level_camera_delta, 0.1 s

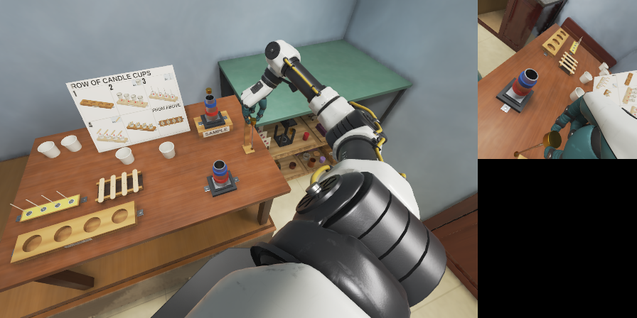R 49 499 571, 0 100 1, -94 0 -34, 9, tips 14 29 124, 17 62 126, 7 44 67, -10 40 59, -21 40 54. Base. Head -45 52. Camera 721, 0 79 62, 100 0 0

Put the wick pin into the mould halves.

R473466469499496501491t503521493i502479492m500500497r500501498l500501499 B500500500
